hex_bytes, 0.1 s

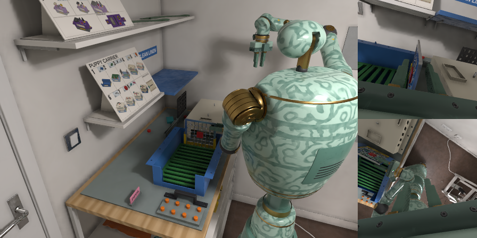R 424 329 1296, -1 100 -1, 93 1 37, 29. L 185 670 1234, -94 1 34, 34 0 94, 35. Base. Camera 1728, -1 45 89, 100 1 0

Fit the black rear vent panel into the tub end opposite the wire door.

800800800800800800BBD85C8037F2800800800AF3800800800
